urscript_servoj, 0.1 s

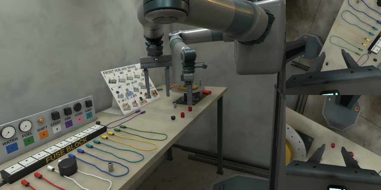R joints 90 13 -111 131 -104 75 -68, 361 -10 59, 0 -1 -100, -15 99 -1, 70. L joints 113 64 -114 135 -85 81 3, 428 313 184, 0 0 -100, 91 42 0, 70. Torso joints 710. Base. Camera 130 1095 394, 42 -88 -24, -91 -41 -9
servoj([1.5784, 0.2205, -1.9336, 2.2948, -1.8101, 1.3023, -1.1828]) # right
rq_move(115) # right
servoj([1.9692, 1.1131, -1.9907, 2.3595, -1.4905, 1.4051, 0.0609]) # left
rq_move(116) # left
set_torso([0.710])
set_base([0.000, 0.000, 0.0000])

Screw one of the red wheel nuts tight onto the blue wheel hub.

servoj([1.5707, 0.2213, -1.9407, 2.2890, -1.8190, 1.2999, -1.1868]) # right
rq_move(181) # right
servoj([1.9690, 1.1133, -1.9906, 2.3603, -1.4909, 1.4050, 0.0617]) # left
set_base([0.000, 0.000, -0.0002])
